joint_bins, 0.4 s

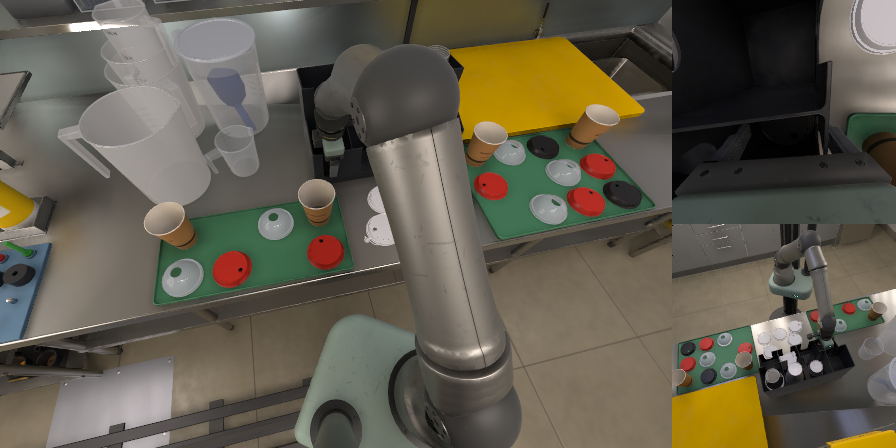R joints -46 41 -10 91 8 37 91, 520 387 66, 18 11 -98, -83 -52 -21, 97. Torso joints 497. Base. Head 20 60. Camera -5 173 671, 47 17 -87, 35 -94 0

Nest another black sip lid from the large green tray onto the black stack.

125 107 124 132 125 145 130 225 128 128 128 128 128 128
